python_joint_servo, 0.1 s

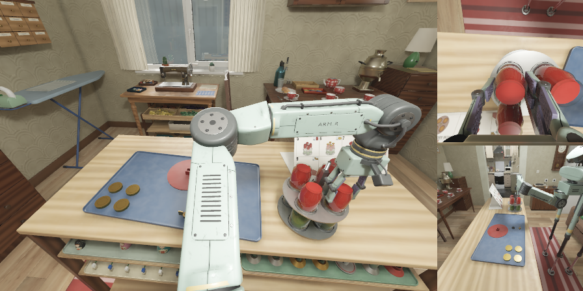R joints -12 111 82 98 -112 -95 -91, 602 -320 161, 0 0 -100, -3 100 0, 56. Torso joints 611. Base. Camera 244 6 559, 82 6 -57, 7 -100 0
arm.servo_j([-0.213, 1.938, 1.423, 1.716, -1.954, -1.657, -1.580])
arm.gripper.move(0.056)
torso.move(0.611)
base.move(0.000, 0.000, 0.000)

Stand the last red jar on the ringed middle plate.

arm.servo_j([-0.213, 1.935, 1.426, 1.718, -1.951, -1.655, -1.581])
arm.gripper.move(0.047)
